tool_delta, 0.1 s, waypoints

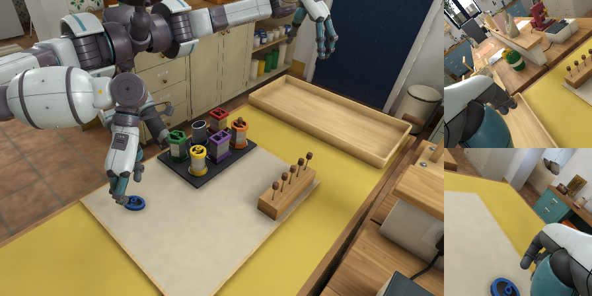R -211 587 515, -1 100 -3, -18 -4 -98, 35, tips 23 20 139, 23 96 141, 9 55 93. L 291 355 954, 0 100 0, -62 0 78, 119, tips 21 14 152, 30 -130 154, 6 -130 154. Camera 651, 3 64 76, 100 -4 0

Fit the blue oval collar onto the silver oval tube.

R498502523499499508501t499499499i500501499m500500500 L500499500500500499500
